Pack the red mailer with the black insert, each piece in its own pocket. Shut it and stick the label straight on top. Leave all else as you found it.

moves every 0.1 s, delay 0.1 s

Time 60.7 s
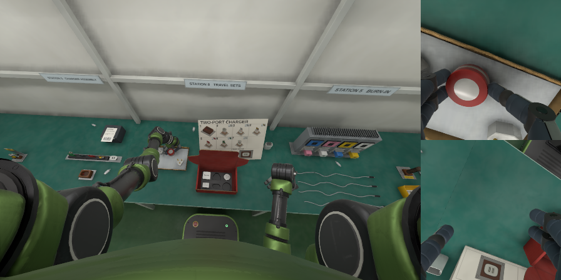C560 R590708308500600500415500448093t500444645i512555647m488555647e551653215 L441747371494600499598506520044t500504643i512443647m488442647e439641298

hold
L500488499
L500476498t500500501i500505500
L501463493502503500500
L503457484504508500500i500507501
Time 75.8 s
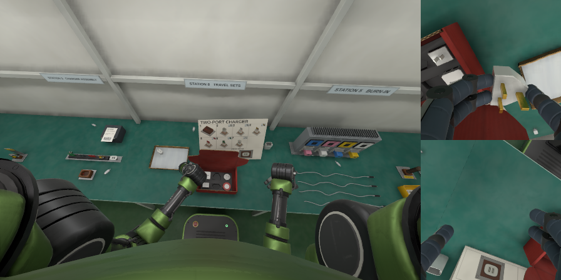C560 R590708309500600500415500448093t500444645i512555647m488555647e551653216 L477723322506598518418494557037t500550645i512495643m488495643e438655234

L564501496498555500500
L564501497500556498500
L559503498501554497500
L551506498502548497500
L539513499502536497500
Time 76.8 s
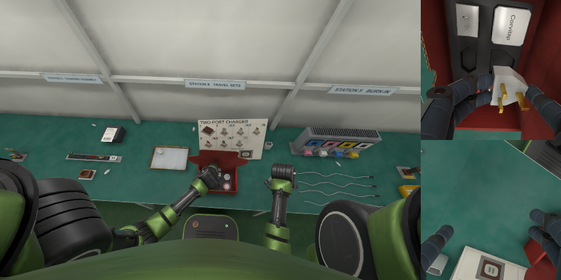C560 R590708308500600500415500448093t500444645i512555647m488555647e551653216 L512732320519598504506495600037t500550645i512495643m488495643e442656241

L499521499
hold
L500504500
hold
hold
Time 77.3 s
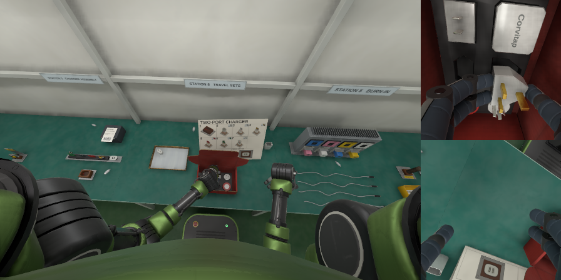C560 R590708308500600500415500448093t500444645i512555647m488555647e551653216 L512740320520598504506495600037t500550645i512495643m488495643e443657242

hold
L498504499500502501500
L498509499500504503500
L498513499
L499513500
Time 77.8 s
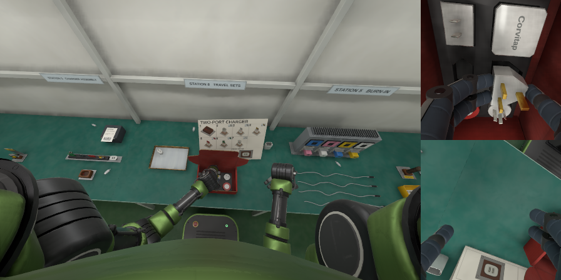C560 R590708308500600500415500448093t500444645i512555647m488555647e551653216 L512742320518598503509495600037t500550645i512495643m488495643e444657243

L499510499
hold
hold
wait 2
Lt500508499i500492503m500492503
Lt500510499
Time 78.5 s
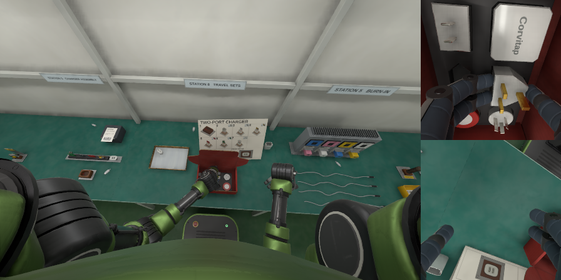C560 R590708308500600500415500448093t500444645i512555647m488555647e551653216 L512745320517598503510495599037t500550645i512496643m488496643e445657244

Lt500512498i500492503m500492503
Lt500504500i500496502m500496502
Lt500498501i500499502m500500501
Lt500495501i500501501m500502500
Lt500495501i500502501
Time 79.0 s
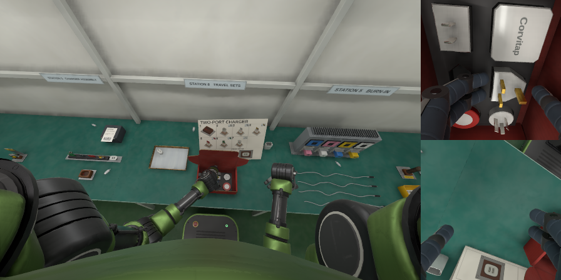C560 R590708308500600500415500448093t500444645i512555647m488555647e551653216 L512745320517598503510495599054t500559644i512489646m488488647e445657244

Li500503500
hold
Li500502499
Li500500499
Li500497500
Li500496500
Li500498501
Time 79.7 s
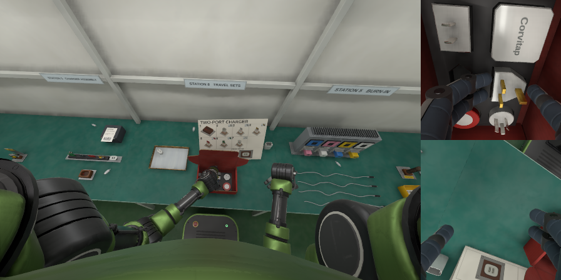C560 R590708308500600500415500448093t500444645i512555647m488555647e551653216 L512745320517598503510495599046t500555645i512492646m488490646e445657244

L499498499i500498501
L499489499
L499476499
L499461500i500501500
L495451499500499500500t500499500i500501500
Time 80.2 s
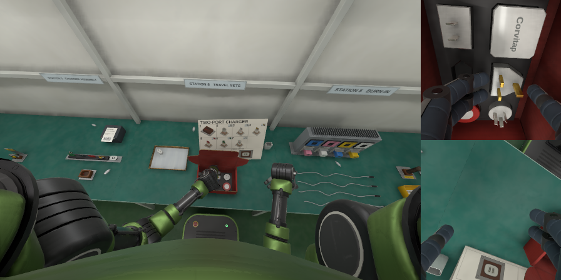C560 R590708308500600500415500448093t500444645i512555647m488555647e551653216 L512741320517598503510495599048t500555645i512489646m488490646e444657243

L480454497500495500500
L461463495500491500500
L443477493499487500500
L432487493499484499500
L427494496499482499500
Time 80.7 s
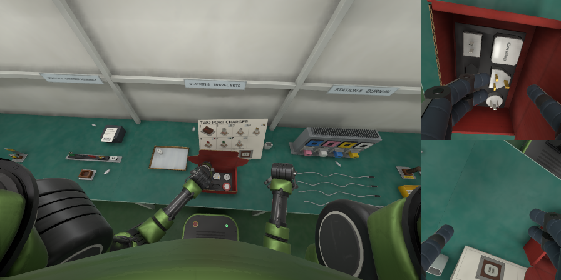C560 R590708308500600500415500448093t500444645i512555647m488555647e551653216 L500726319517598504500495600047t500554645i512490646m488490646e437655235

L425498500499481500500
L426500508499481500500
L428501516500482500500
L430502525500482500500
L431503531500482500500
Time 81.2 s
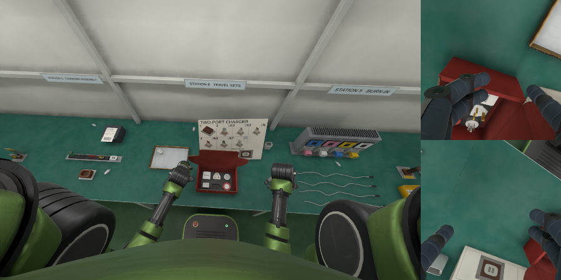C560 R590708309500600500415500448093t500444645i512555647m488555647e551653216 L472725322517598507476497597047t500554645i512490646m488490646e438653222

L432503536499482500500
L432504537499482500500
L434504540499482500500
L436504542500482500500
L439504546500482499500
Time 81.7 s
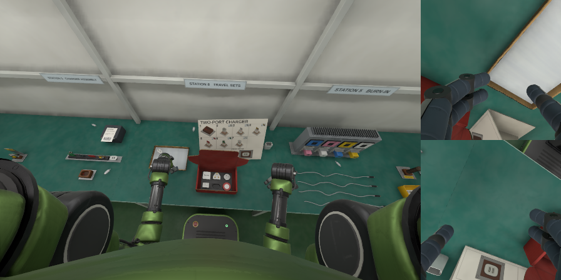C560 R590708308500600500415500448093t500444645i512555647m488555647e551653216 L446727336516598510453499588047t500554645i512490646m488490646e448655229

L443505550500482499500
L447506555499481499500
L451506558499481499500
L455506558499481499500
L460507554500483499500
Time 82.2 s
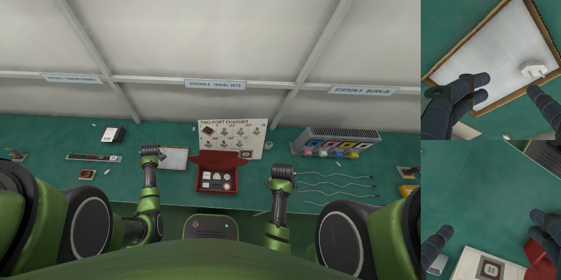C560 R590708308500600500415500448093t500444645i512555647m488555647e551653216 L425730357516598513433501574047t500554645i512490646m488490646e447657251

L469512542500487500500
L480517527
L489514513
L496508505
L499503501
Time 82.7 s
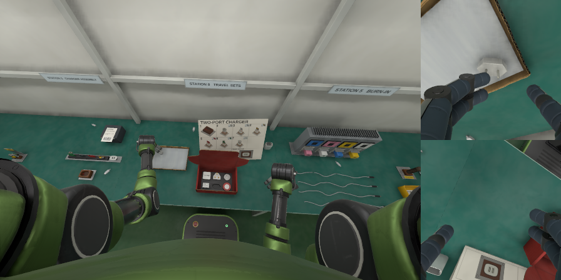C560 R590708308500600500415500448093t500444645i512555647m488555647e551653215 L415735370515598514423502564047t500554645i512490646m488490646e442653271

hold
hold
hold
Lt500490500i500490500m500489500
Lt500480500i500487500m500486500
Li500486500m500486500
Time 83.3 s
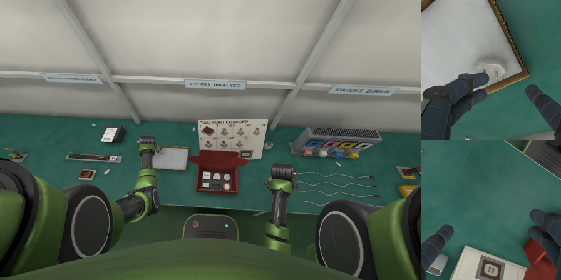C560 R590708308500600500415500448093t500444645i512555647m488555647e551653216 L415735371514598515423502564046t500549645i512487646m488486646e441653272

Li500485500m500484500
Li500487500
Li500491500
hold
hold
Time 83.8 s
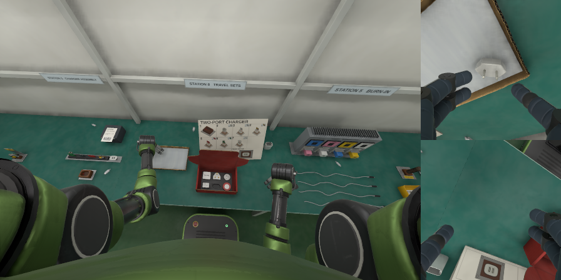C560 R590708308500600500415500448093t500444645i512555647m488555647e551653216 L415735371514598515423502564049t500534645i512468647m488467646e441653272

hold
L499507500500499499500
L499514500500498499500
L499520500
L499521500
L499521500
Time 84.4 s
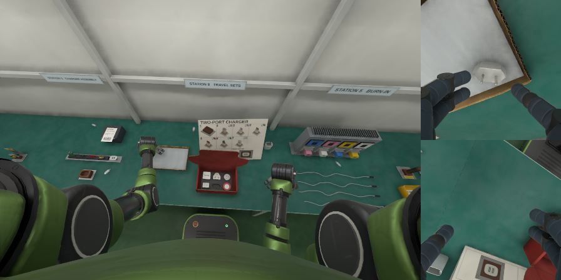C560 R590708308500600500415500448093t500444645i512555647m488555647e551653216 L414740371515598515422503563050t500534645i512467647m488467646e441652274

L500518500
L500513499
L500507499
hold
hold
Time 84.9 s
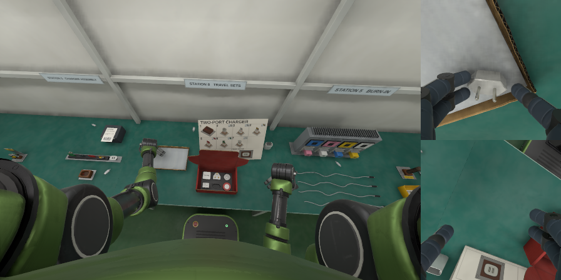C560 R590708308500600500415500448093t500444645i512555647m488555647e551653216 L414746371515598515422502563050t500534645i512467647m488467646e440651277

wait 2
Lt500493500i500505500m500505500
hold
Lt500493500i500505500
Lt500496500i500505500m500505500
Lt500494500i500505500
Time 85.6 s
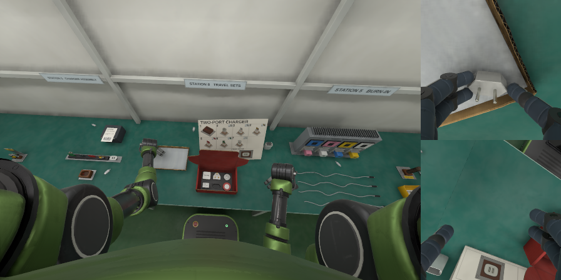C560 R590708308500600500415500448093t500444645i512555647m488555647e551653216 L414746371515598515422502563040t500528646i512472647m488471647e440651278

Lt500493500i500505500m500504501
Lt500492500i500506500m500504501
Lt500491498i500507499m500505500
Lt500490497i500508498m500508499
Lt500492497
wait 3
L500488499
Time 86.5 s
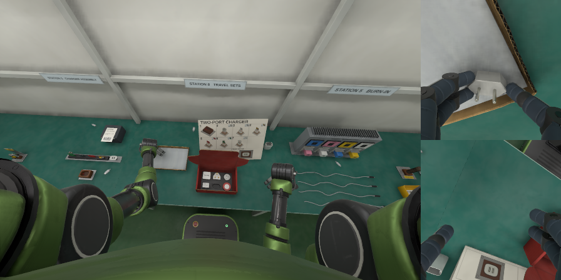C560 R590708308500600500415500448093t500444645i512555647m488555647e551653216 L414746371515598515422503563038t500527646i512472647m488472648e439651278

L502475498
L508461494500499500500
L516455486500497500500
L531461474500495500500
L544471463500492500500
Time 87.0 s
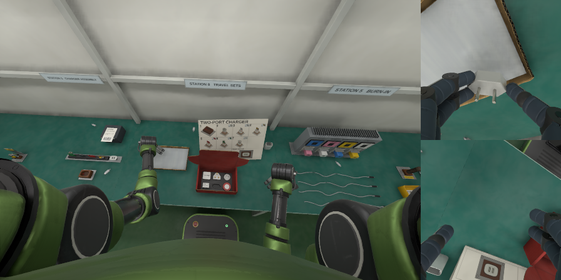C560 R590708308500600500415500448093t500444645i512555647m488555647e551653215 L417735369515598515421502561038t500527646i512472647m488472648e442653271

L554480456500490500500
L557485453500489500500
L558487452500489500500
L558488452500489500500
L559488452499489500500
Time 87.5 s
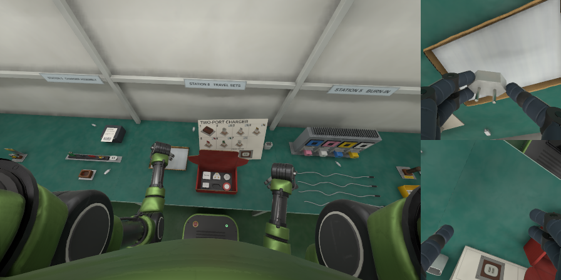C560 R590708308500600500415500448093t500444645i512555647m488555647e551653216 L437727352512598517414502550038t500527646i512472647m488472648e447657251

L559488452499489500500
L560488453499489500500
L561490454500489499500
L563492457500489499500
L564494460500489499500
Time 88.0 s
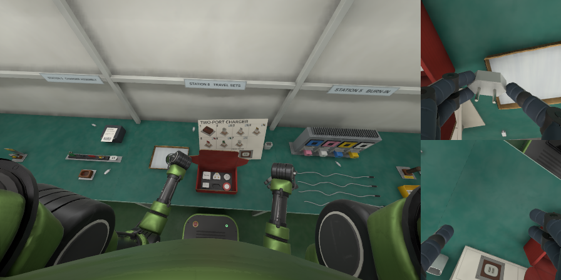C560 R590708308500600500415500448093t500444645i512555647m488555647e551653216 L461723334509598518407501537038t500527646i512472647m488472648e445656237

L567496463499489499500
L569498466499489499500
L571500468499489499500
L571501469500489500500
L571502470500490499500
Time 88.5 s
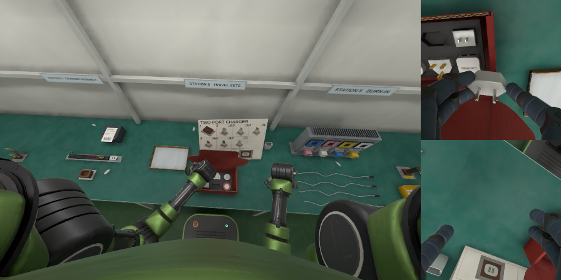C560 R590708308500600500415500448093t500444645i512555647m488555647e551653216 L487722320506598520402502522038t500527646i512472647m488472648e443656241

L569504472500490499500
L557512477499492499500
L542521482499494499500
L525531489
L513535494
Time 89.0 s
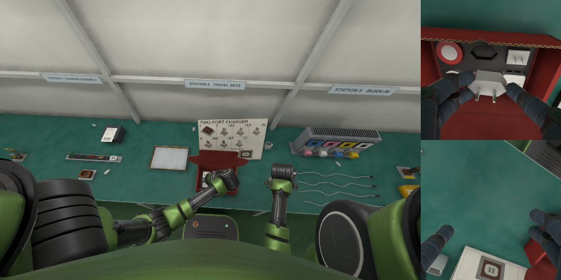C560 R590708308500600500415500448093t500444645i512555647m488555647e551653216 L509726311504598521401502510038t500527646i512472647m488472648e452657250

L505536497499499500500
L501532499
L499523499
hold
hold
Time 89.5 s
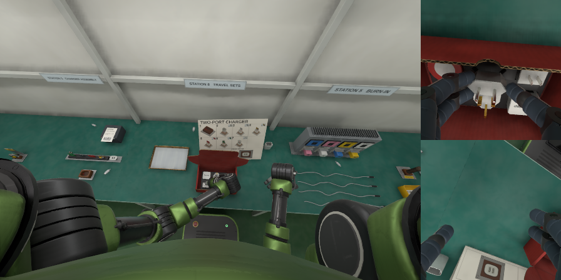C560 R590708308500600500415500448093t500444645i512555647m488555647e551653216 L511738310503598521400502509038t500527646i512472647m488472648e457656253

hold
hold
L499505497501499498500
L499510496501498497500
L499514496
L499514497
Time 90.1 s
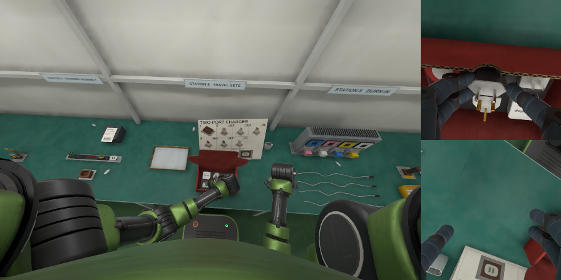C560 R590708308500600500415500448093t500444645i512555647m488555647e551653216 L511740310505598521400503508038t500527646i512472647m488472648e457656253

L500510498
hold
hold
hold
hold
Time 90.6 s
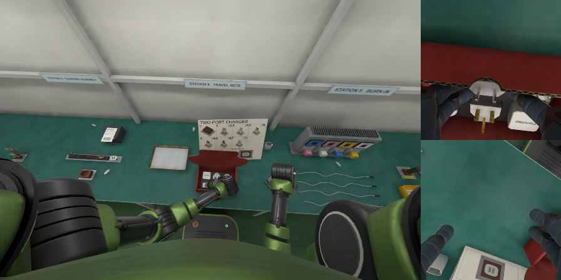C560 R590708308500600500415500448093t500444645i512555647m488555647e551653216 L511744309506598521400504507038t500527646i512472647m488472648e458656253

Lt500507500i500496500m500495500
Li500494500m500494500
Lt500507500
Li500496500
Lt500501500i500499500m500499499
Lt500498500m500501499
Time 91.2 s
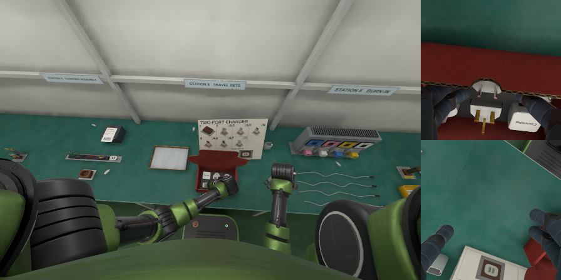C560 R590708308500600500415500448093t500444645i512555647m488555647e551653216 L511744309506598521400504507051t500534646i512467647m488467648e458656253

Li500501500
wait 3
Rt500505500i500497500m500496500 L499488499t500495500i500505500m500505500
R498499500500499500500t500513500i500489500m500489500 L499475499t500494500i500506500m500506500
R492495504499496500500i500489500m500489500 L499458499i500506500
R484490510498491501500t500512500i500489500m500488500 L496448501500501500500t500496499i500503499m500503499
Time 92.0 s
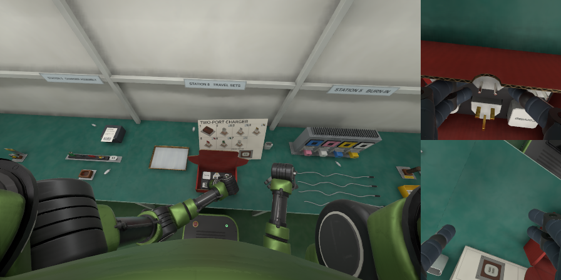C560 R590708308500600500415500448085t500449645i512552647m488551647e551653216 L511741309506598521400504507041t500529646i512471647m488471647e457656253

R473483519497484501500t500512500i500489500m500488500 L480446506499511499500t500490497i500508498m500508498
R463478527495478502500t500512500i500488500m500488500 L460450512497522498500t500499500i500502500m500502500
R454473533495473502500t500512500i500488500m500488500 L441458516496533496500
R449470536494470503500t500507500i500488500m500488500 L429465520497539495500
R446469537494469504500t500505500i500495500m500495500 L423469521499543494500i500499500
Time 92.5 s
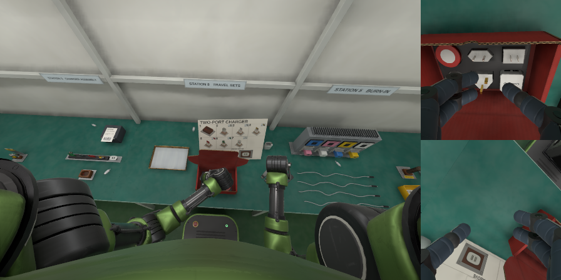C560 R581704315499600496425497434053t500466645i512536647m488535647e555655222 L504724312510598518402506520029t500523645i512477646m488476646e445657245

R445471537494468505500t500504500i500494500m500495500 L422471522500544493500t500501500
R447480535494469505500t500504499i500497499m500497499 L426474525502544492500
R450490532495471505500t500501500m500498500 L432476530503544491500
R458499526496476505500t500504499i500496499m500496499 L447483543506543490500
R466504520497482504500t500500501i500499500m500499500 L464490557508542489500
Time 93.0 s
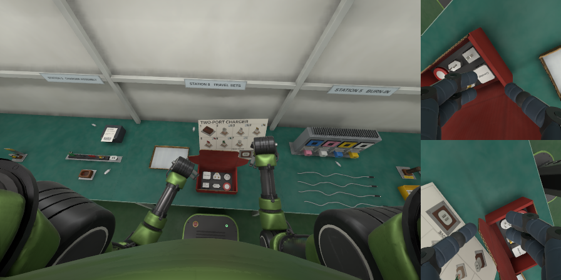C560 R560693331498599486462487408035t500474645i512526646m488525646e558657239 L475712321529596501435519573033t500526646i512475647m488475647e441654227

R478505513498488503500 L479496559508536490500
L489499552507528492500
R495501502m500501500 L494500534505518494500
hold
R499499498 L499499505
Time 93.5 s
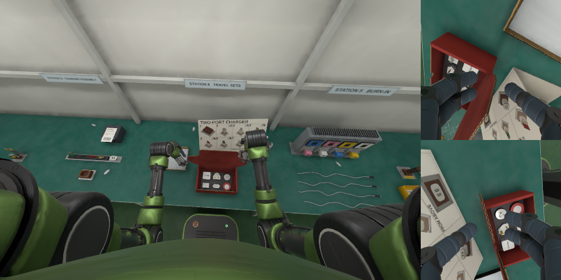C560 R550695336497598483479482404033t500474646i512525646m488524646e558657244 L466710340540591492476519595033t500526646i512475647m488475647e448657241

hold
L501499500
hold
hold
hold
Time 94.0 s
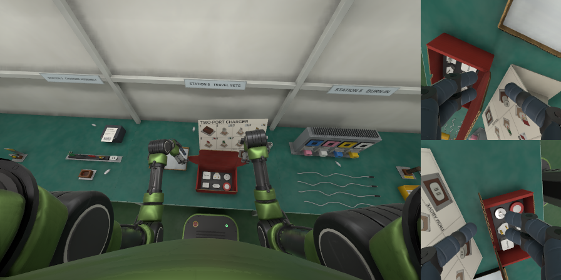C560 R550695336497599483479483404034t500474646i512525646m488525646e557657245 L466710342541591492480517596033t500526646i512475647m488475647e448657244

R501499499
R502499499
hold
hold
hold
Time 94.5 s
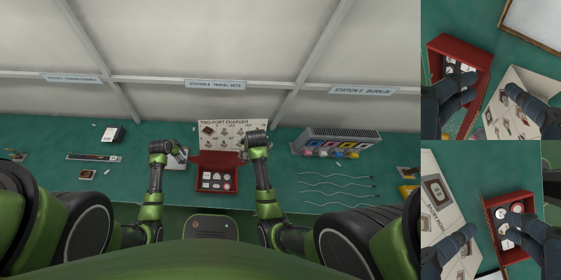C560 R550694336497598483479483404034t500474646i512525646m488525646e558657245 L466710342541591492480517596033t500526646i512475647m488475647e448657243

R500506500t500504499i500498500m500498500 L506503499t500497500i500503500m500503500
R500514500t500506499i500496500m500496500 L512508498t500495500i500505500m500505500
R500521499m500496500 L517512497t500495500i500505500m500505500
R500524499t500505500i500496500m500496500 L520514497501500501500t500495500i500505500m500505500
R501524500500499501500t500504500i500496500m500496500 L520514497t500495500i500505500m500505500
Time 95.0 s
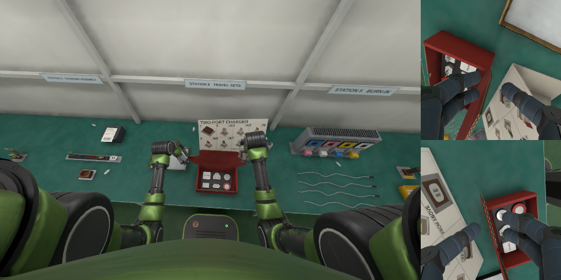C560 R551699336497598483479483404025t500479645i512522646m488521646e558657244 L470712342541591492480518596025t500521645i512479647m488480647e448657243

R501522500t500504500i500496500m500496500 L519512497t500495500i500505500m500505500
R501515499t500504500i500496500m500496500 L513508498t500495500i500505500m500505500
R500508499501500500500t500504500i500496500m500496500 L508504498t500495500i500505500m500505500
R499503497502501500500t500504500i500496500m500496500 L503501497501499500500t500495500i500505500m500505500
R499501494503502500500t500504500i500496500m500496500 L500500495503498499500t500495500i500505500m500501500
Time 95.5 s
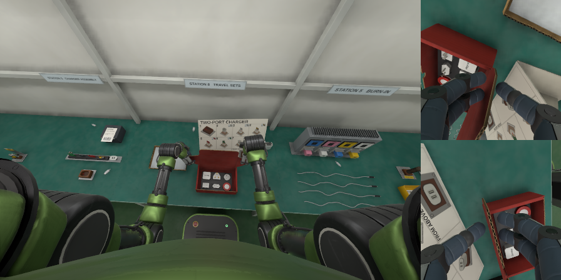C560 R551705336496598483480482404015t500484645i512517646m488517646e558657244 L475716341540591493480517597012t500515646i512486647m488485647e447657243

R499500491504504500500t500504500i500496500m500496500 L500500491505496499500t500495500i500505500m500499500
R499500488505506500500t500504500i500496500m500496500 L500501487506494499500t500495500i500505500
R499500484506511501500t500504500i500496500m500496500 L500501483508491499500t500500499i500505500
R498501481506516502500t500504500i500496500m500496500 L501502481509490498500t500498499i500502499m500503499
R498502480505522504500t500499500i500496500m500500501 L502502480509489497500t500494497i500504498m500507498
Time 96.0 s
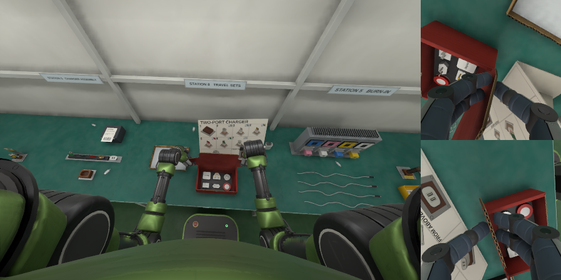C560 R550706333495599489472488405004t500490645i512511646m488511647e558657238 L475717338541591502473510596003t500510645i512493647m488486647e447656236

R497502482503526505500t500499500i500496500 L503503480508488496500t500488495i500506496m500510496
R496503484501529507500i500496500m500500499 L504503481507486496500t500485492i500509495m500512495
R496503485500530508500t500503499i500499500m500496499 L506504482506483494500t500485493
R496504486500530510500t500510496i500496498m500491497 L507504484505479492500
R496504486500530511500t500516493i500492496m500487495 L508504484504476490500
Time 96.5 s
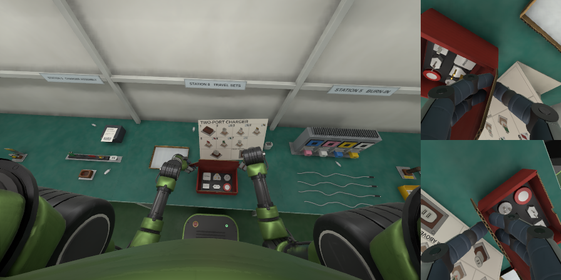C560 R549707327484599496441488420004t500488646i512506646m488511647e560656230 L476718332544588519456503590000t500508644i512495645m488489646e443654223

R494504487501530512500t500518491i500491495m500487494 L509505484505474488500
R493504488501530512500m500487494 L510505485506474486500i500509496
R493503489501529513500t500515493i500492496m500488495 L511505487507474485500
R492504490501529514500 L512506488508474484500
R492504491501528515500 L512506490509475483500i500511496m500507497
